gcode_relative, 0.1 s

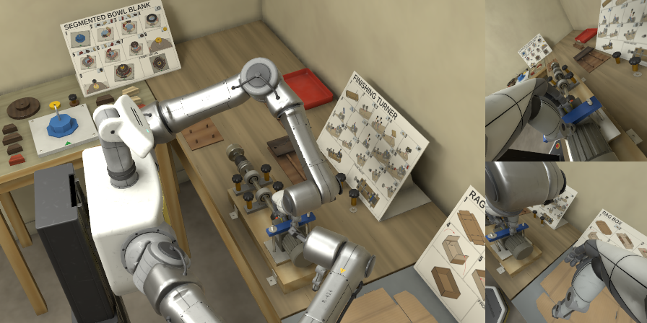R 477 -264 247, -22 12 -97, 89 43 -14, 89, tips 10 -2 134, 25 104 136, 6 104 135, -12 104 131. L 462 8 160, 0 3 -100, 13 -99 -3, 21, tips 15 -31 135, 26 -68 136, 7 -67 135, -11 -47 61. Base. Camera 127 -1173 1492, 14 73 -66, 96 -26 -9

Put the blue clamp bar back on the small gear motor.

T1 G91 G1 X0.0 Y0.0 Z0.0 A0.0 B0.0 C0.0 S89.1
T2 G91 G1 X0.0 Y0.0 Z0.0 A0.0 B0.0 C0.0 S23.0
T2 M100 (thumb) -0.2 1.2 -0.5
T2 M100 (index) 0.2 -1.2 0.2
T2 M100 (middle) 0.1 -1.1 -0.5
